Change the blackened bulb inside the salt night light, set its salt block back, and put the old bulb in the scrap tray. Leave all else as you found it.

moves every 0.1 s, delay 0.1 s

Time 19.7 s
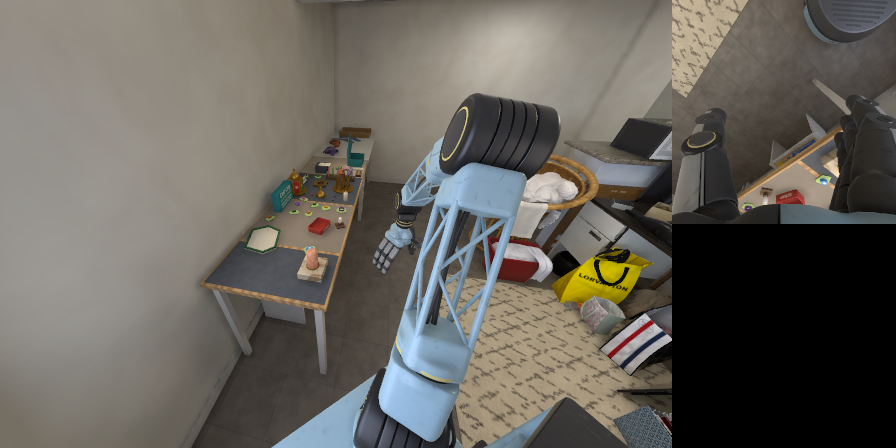C536 R564670423500600500413500451152t500408676i530590678m500590678r470590678e557526335

hold
Ri500503499r500503499
Ri500513494r500513494
Ri500520490r500520490
Ri500527483r500527483
Ri500521485r500521485
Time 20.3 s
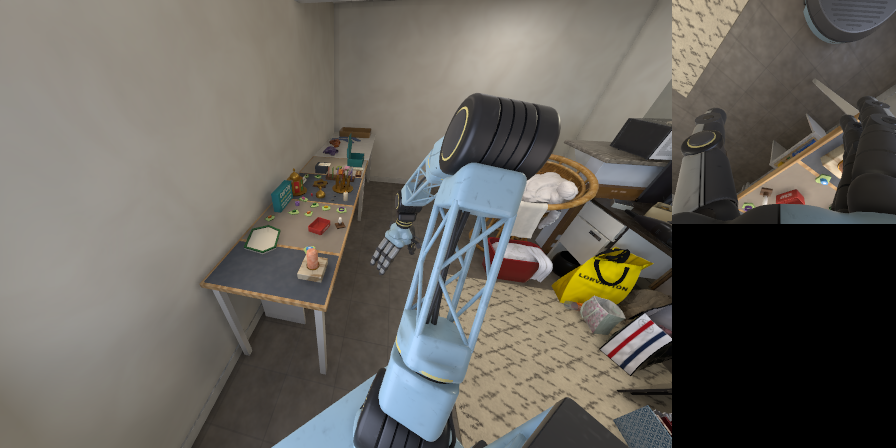C536 R564670423500600500413500451152t500408676i530606671m500590678r470606671e557526335

Ri500513490r500513490
Ri500507494r500507494
hold
hold
B501500497
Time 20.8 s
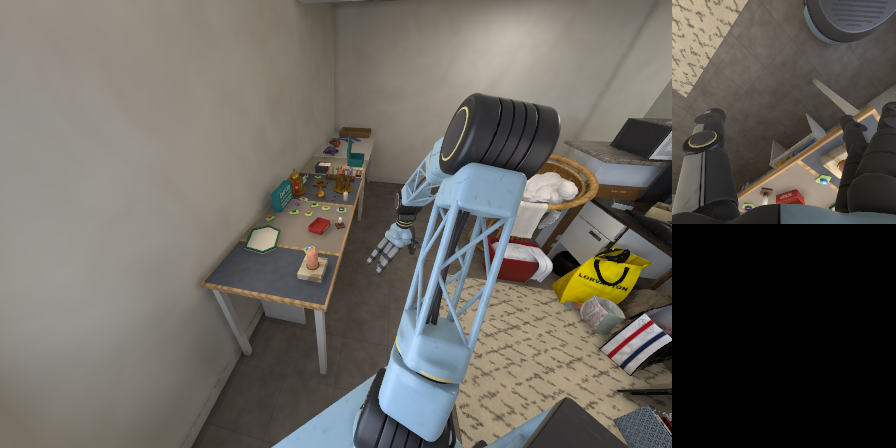C536 R564670423500600500413500451152t500407676i530624657m500590678r470624657e557526335

B505500490
B510500481
B515500471
R501500500 B519499461
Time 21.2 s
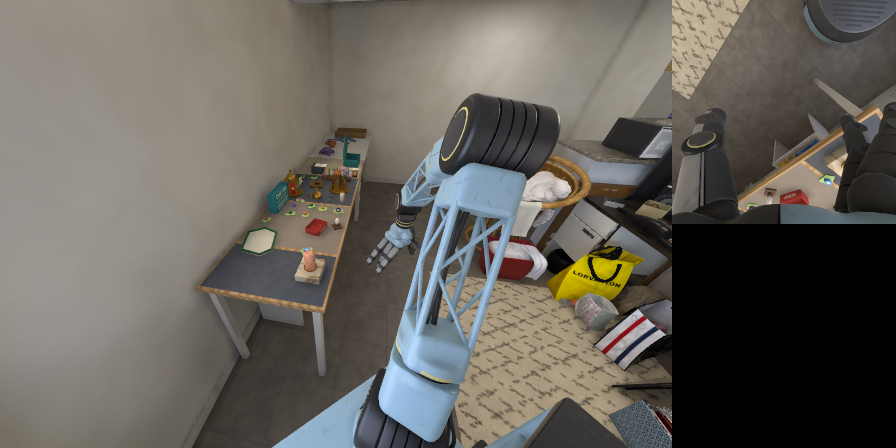C536 R564670423500600500413501451152t500407676i530625657m500590678r470625657e557526335

B523499452
B527499446
B531498440
R501500500 B534498433
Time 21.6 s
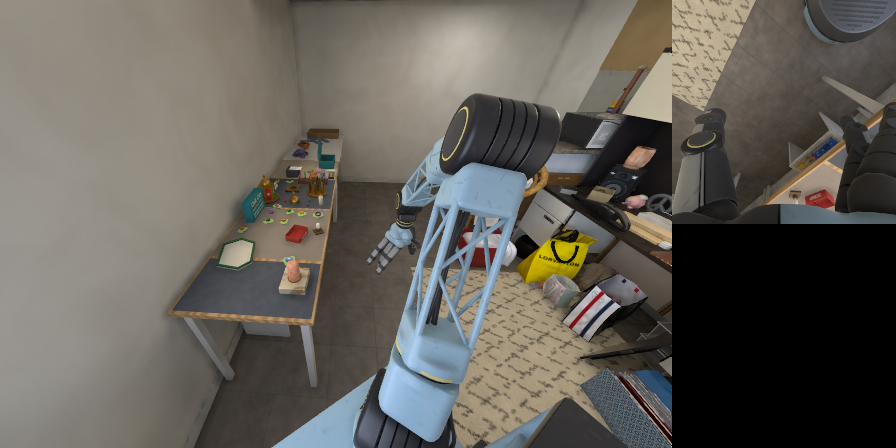C536 R565670423500600500413500451152t500407676i530625657m500590678r470625657e557526335

B536498430
B537498428
B537497425
B538497424
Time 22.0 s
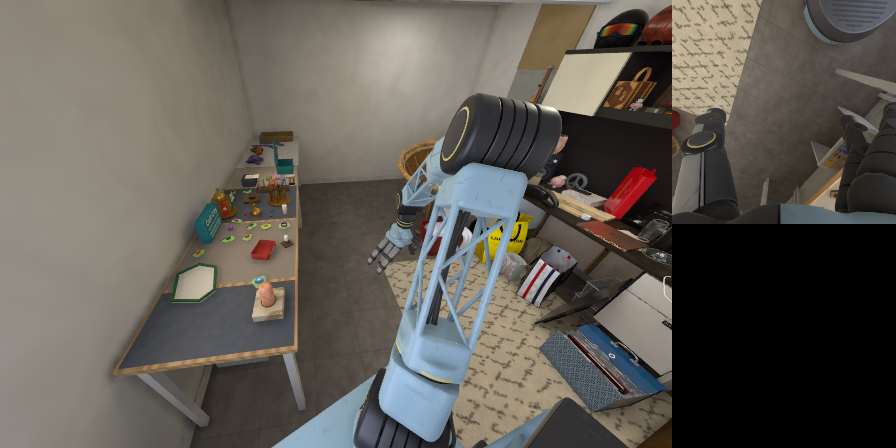C536 R565670423500600500413500451152t500407676i530625657m500590678r470625657e558526335

B538497426
B536497429
B534498432
B532498438
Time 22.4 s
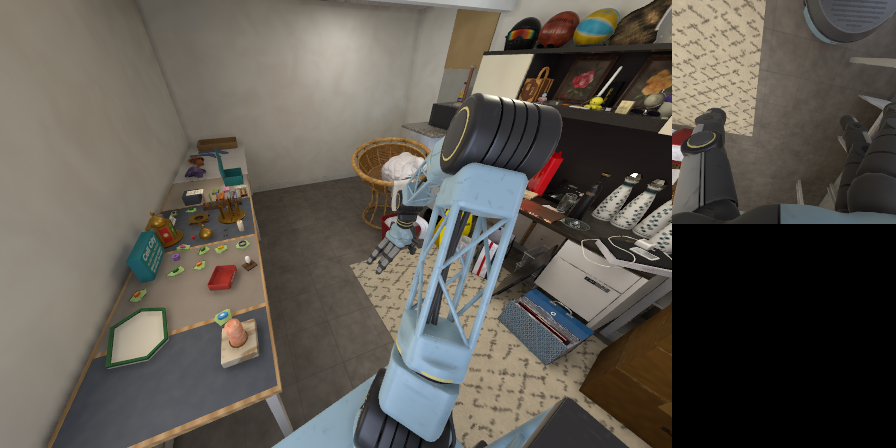C536 R565670423500600500413500451152t500407676i530625657m500590678r470625657e558526335

R499500500 B530498442
B526498449
R500500500 B522499458
B517499466
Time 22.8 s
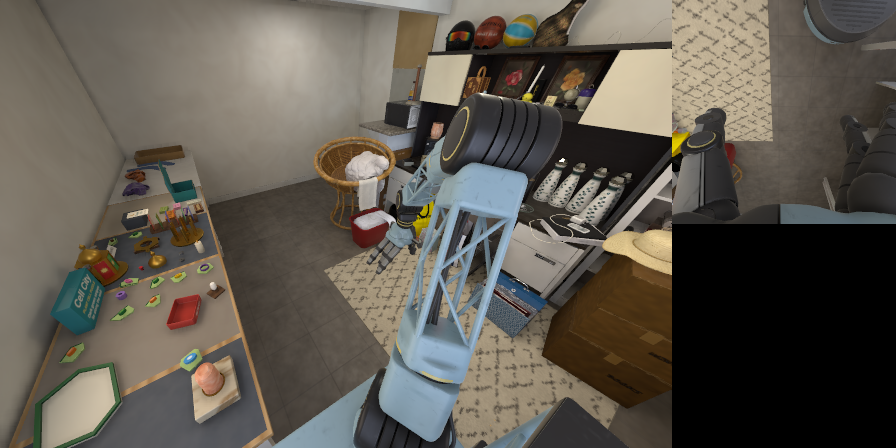C536 R565670423500600500413500451152t500407676i530625657m500590678r470625657e558526335

B513499474
B508499483
R498500500
hold
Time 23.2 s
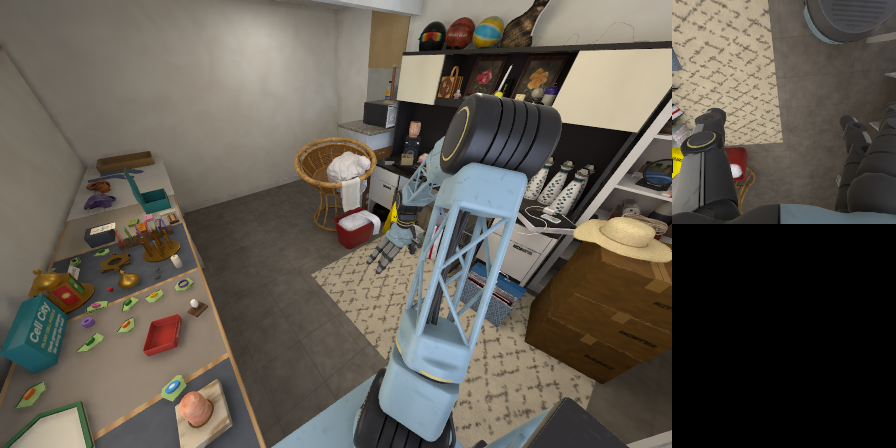C536 R565670423500600500413500451152t500407676i530625657m500590678r470625657e557526335

hold
hold
hold
hold
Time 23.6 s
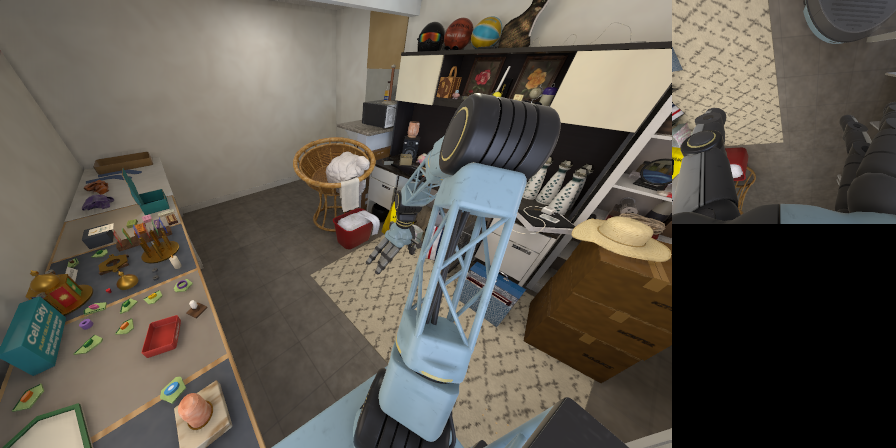C536 R564670423500600500413500451152t500407676i530625657m500590678r470625657e557526335

R492500494500501500500t500502500m500499500 B500500500
R482501488500503500500t500505500m500495500
R473500482500504500500t500508500m500492500
R467500477500505500500t500510500m500490500
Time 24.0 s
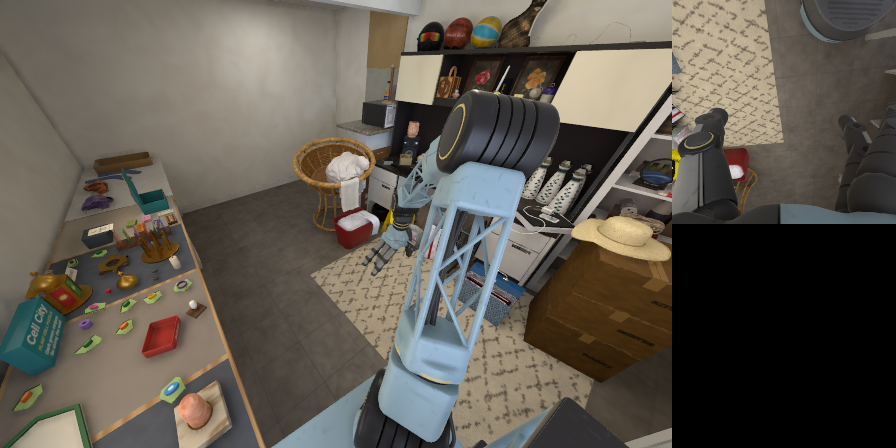C536 R559671420500600500412500453152t500411676i530625657m500586679r470625657e555525334

R460501471500507500500t500510499m500490499
R454502467499508500500t500509499m500490499
R450502466499508500500t500507500m500490500
R450502465500508501500t500506500m500490500
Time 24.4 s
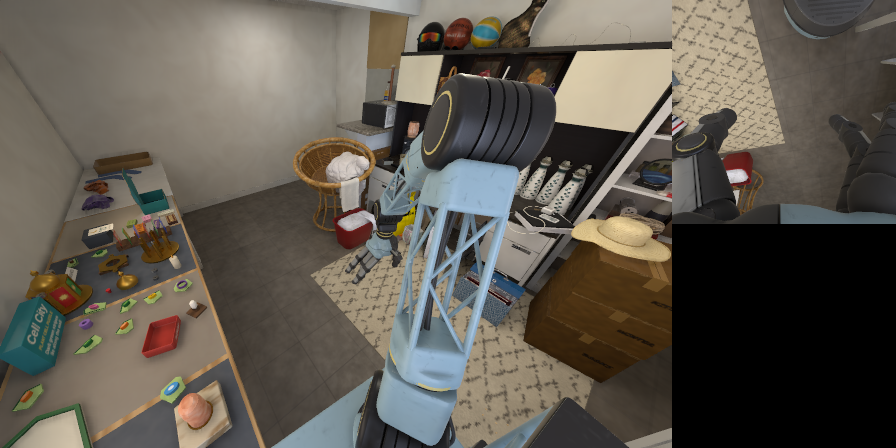C536 R541671407501600500407501463126t500423676i530625657m500573678r470625657e546520328

R449502464500508501500t500507500m500490500
R449501464499508501500t500507500m500489500
R449502465499508500500t500508500m500489500
R449502465499508500500t500508500m500489500
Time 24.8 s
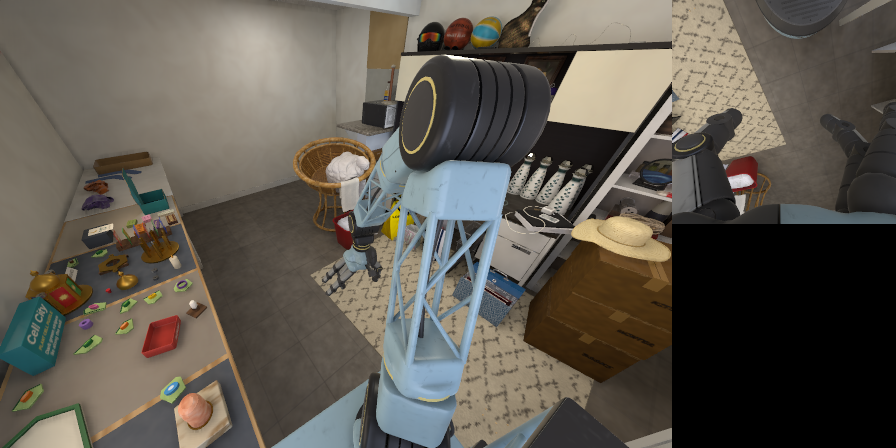C536 R519672392501600501403501475106t500431676i530625657m500560678r470625657e535516319

R449502464499508501500t500509500m500489500
R450502465500508501500t500509499m500495500
R450502465500508501500t500509499m500495500
R449502465499508501500t500509500m500496500
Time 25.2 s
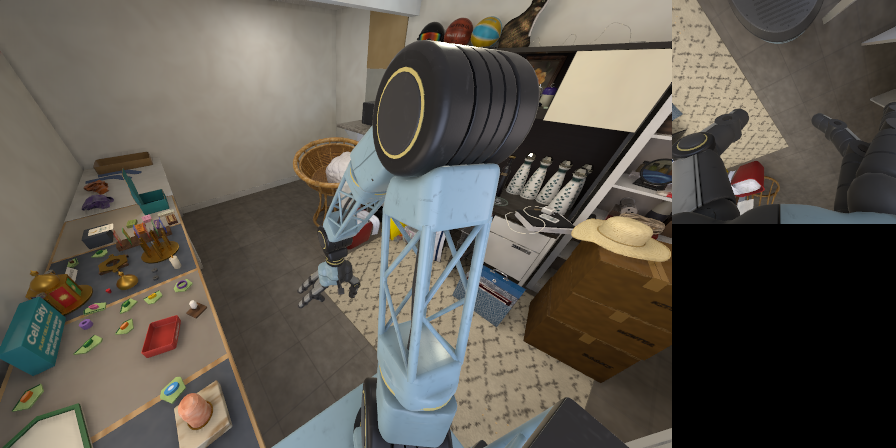C536 R496673376501600501401501488086t500440676i530625657m500549678r470625657e527513312

R449502464499508501500t500509500m500497500
R449502465499507501500t500501500m500495500
R449502465499507501500t500508500i500495504m500483498r500495504
R449503465499508501500t500502500i500500501m500501500r500500501
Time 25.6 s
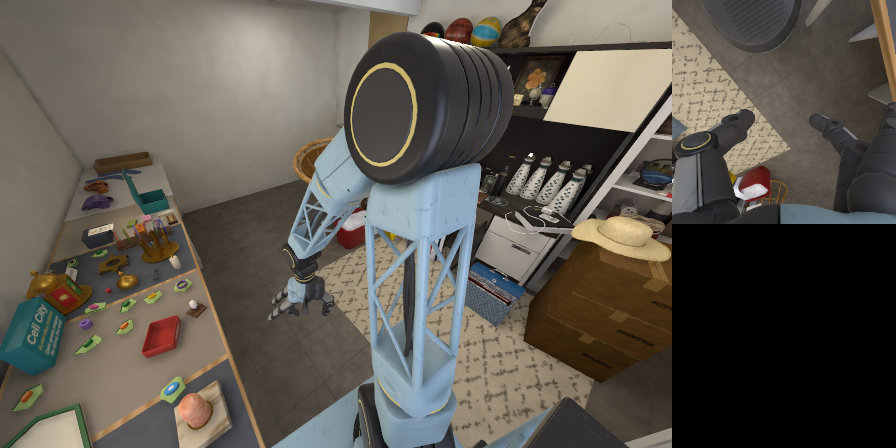C536 R474674361501600501400501500073t500447676i530625657m500544678r470625657e519512308

R448503465499508501500t500502500m500502500
R448502465500508501500t500502500m500508501
R448502465500508501500
R448502465499508501500m500503500
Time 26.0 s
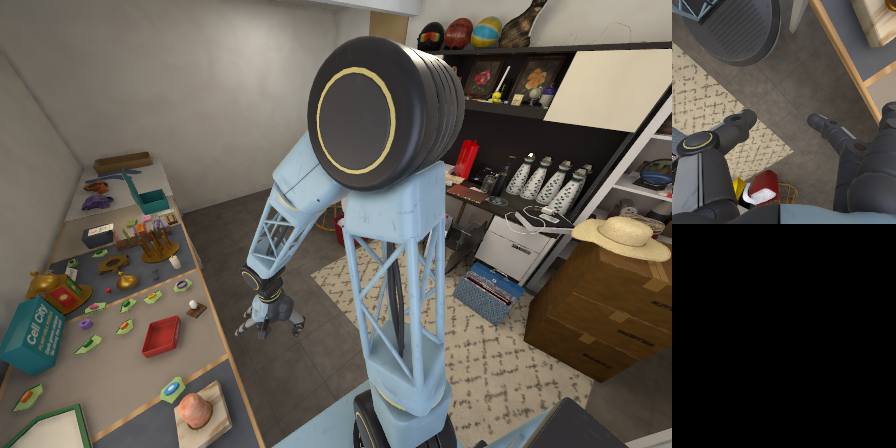C536 R452675345501600501401501512070t500451676i530624657m500544678r470624657e511513308

R449502465499508501500
R449502465499508501500e474508508
R449502464499508501500
R449503465500508501500
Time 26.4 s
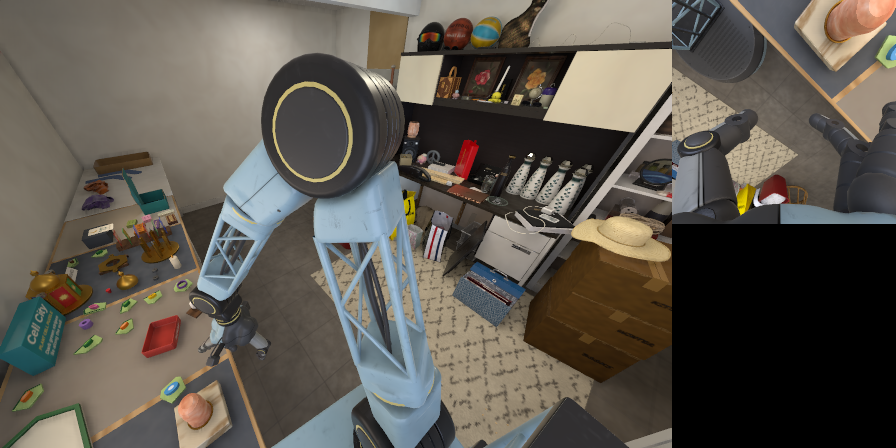C536 R429676330501600500403501525071t500452676i530624657m500546678r470624657e500516311

R451502466500508501500
R454502468500508501500
R459502472499507501500
R464502474499505500500
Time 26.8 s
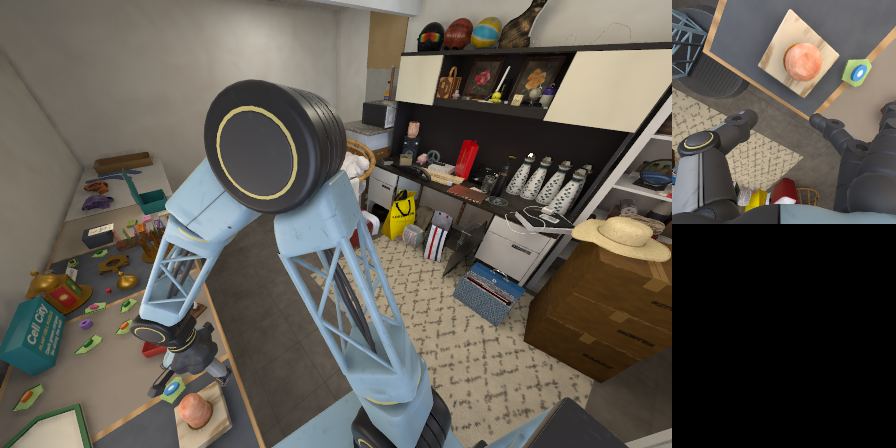C536 R408677315500600500407500536071t500452676i530624657m500546678r470624657e486520311

R470501479500504500500
R477501484500504501500
R483500488500503501500
R488500492500502501500
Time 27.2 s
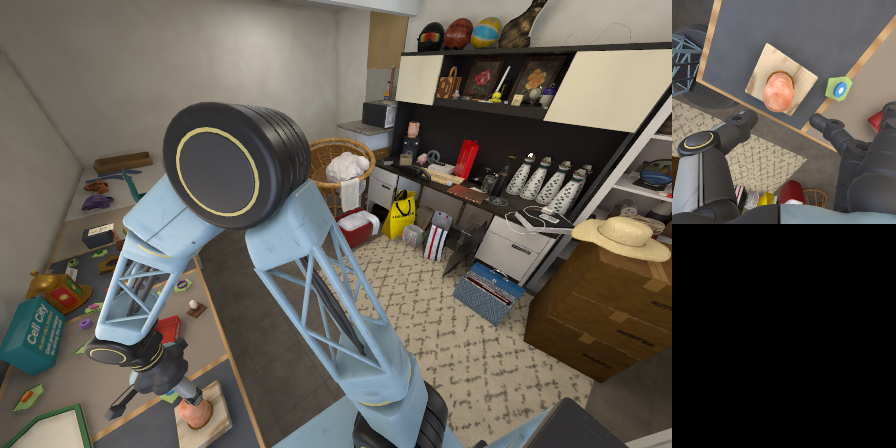C536 R396678307501600500410501543071t500452676i530624657m500546678r470624657e476524309

R494500496
hold
hold
R500500500
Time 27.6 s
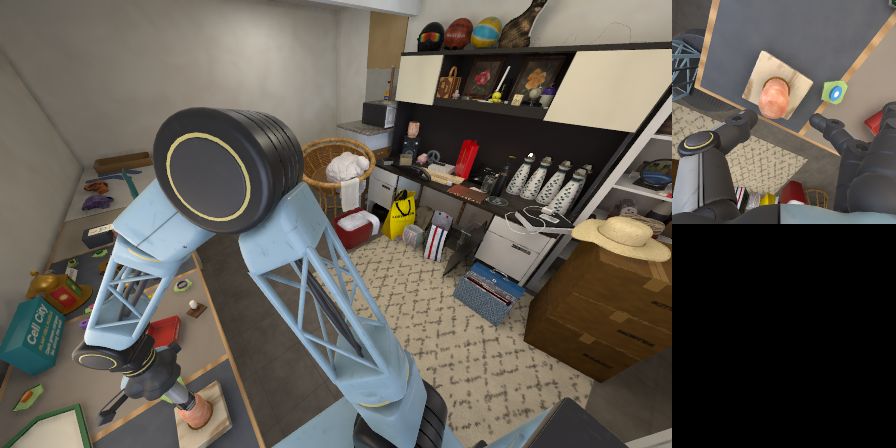C536 R394678305500600500410500544071t500452676i530624657m500546678r470624657e473525309

R501501499
R507504497
R512510495
R511519495
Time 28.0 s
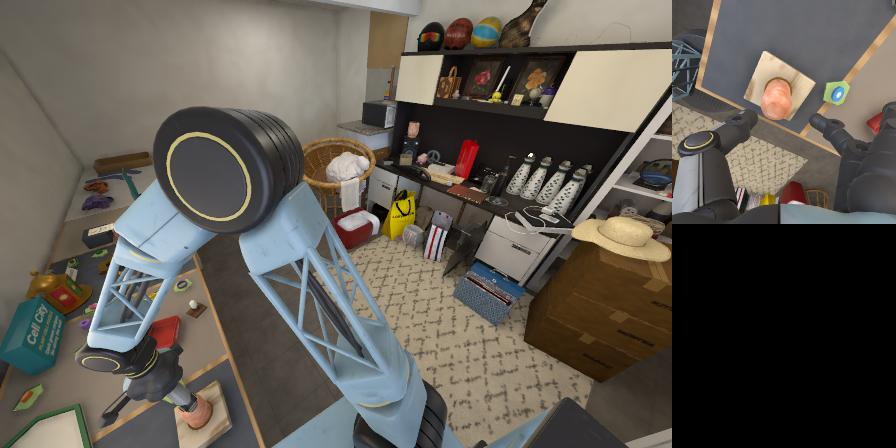C536 R395679305500600500410500544071t500452676i530624657m500546678r470624657e474525308

R507527497
R504529499
R502525499
R500518500
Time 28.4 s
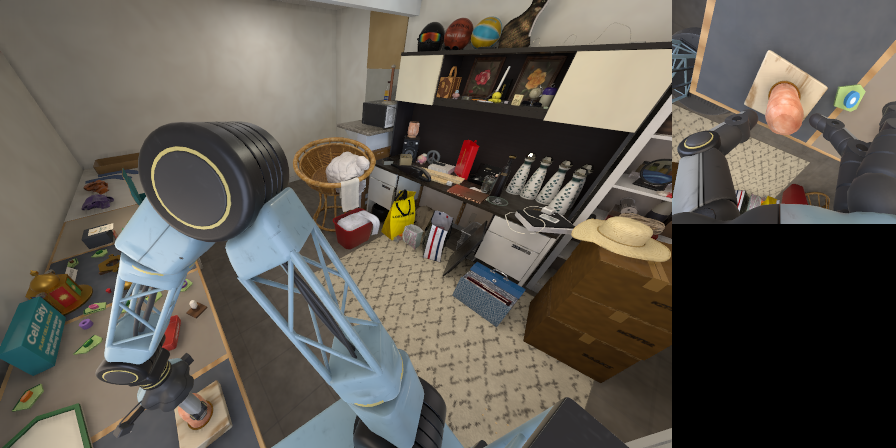C536 R398690303500600500410500544071t500452676i530624657m500546678r470624657e468528309

R500512500
R500506500
R501502500
hold
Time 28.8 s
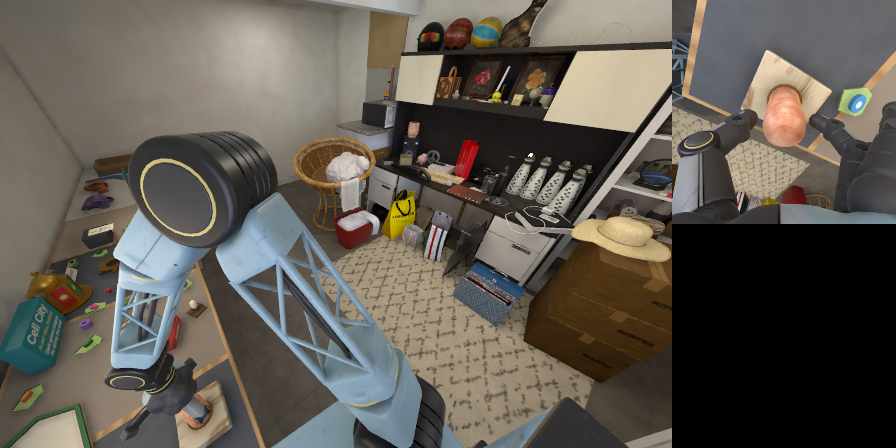C536 R398695303500600500410500544071t500452676i530624657m500546678r470624657e464531310

hold
Rt500502500m500498500
Rt500505500m500495500
Rt500509500m500492500
Rt500511500m500490500
Rt500512500m500489500
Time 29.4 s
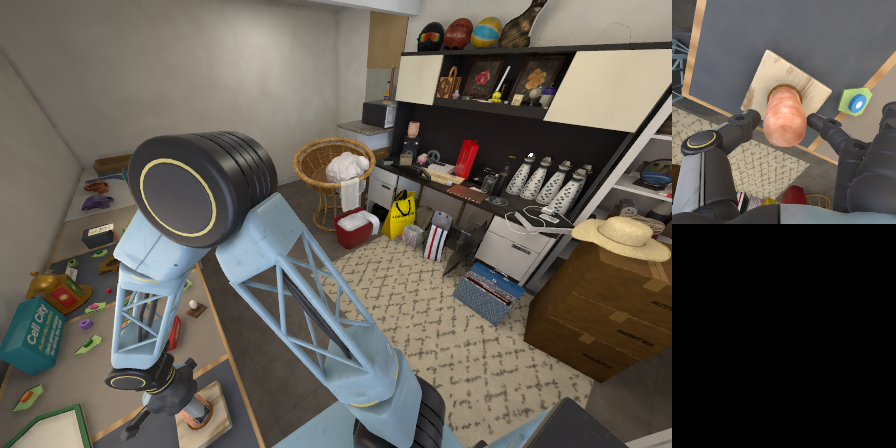C536 R398695303500600500410500544059t500457676i530624657m500540678r470624657e464531310

Rt500501500m500499500
Rt500508498i500497503m500485497r500497503
Rt500518494i500493506m500470490r500493506
R500498500t500525492i500493506m500461485r500493506
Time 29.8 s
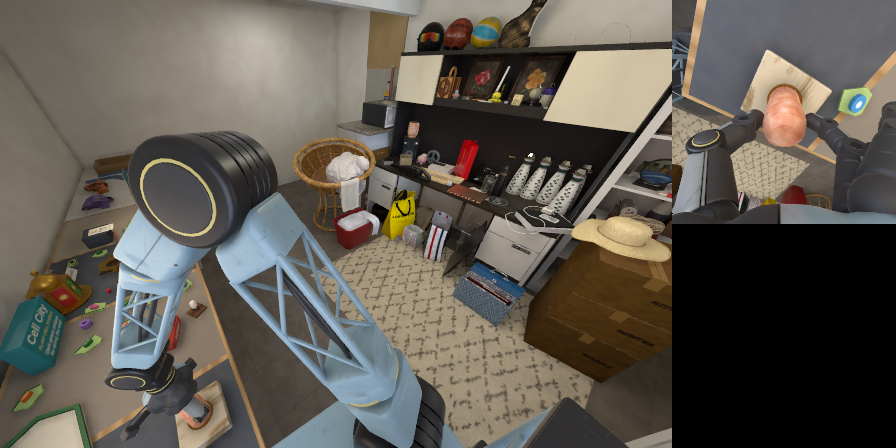C536 R398695303500600500410500544052t500461676i530623659m500537678r470623659e464531310

R500490500i500492506r500492506
R500480500t500527492i500492506m500460485r500492506
R500469500i500492506r500492506
R499460501i500492505r500492505
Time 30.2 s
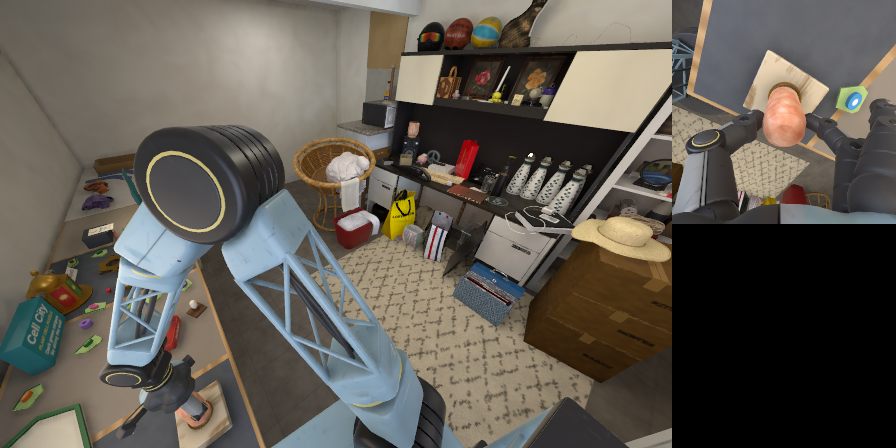C536 R398690303500600500410500544049t500463675i530613666m500535678r470613666e467529309

R496456508i500492505r500492505
R490459517i500493504r500493504e522491504
R481478531i500493504r500493504
R473497544
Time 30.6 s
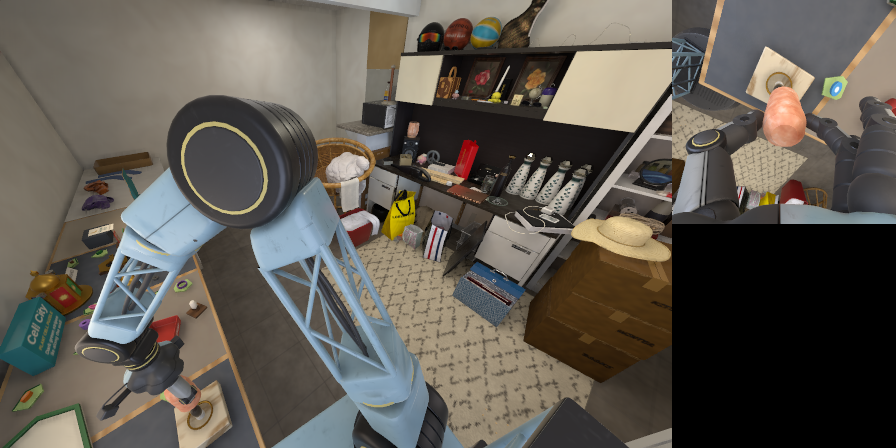C536 R395672309500600500410499544049t500463675i530604672m500536678r470604672e478523308

R469509550i500495502r500495502
R469510551
R471510550i500497501r500497501
R470511550i500497501r500497501
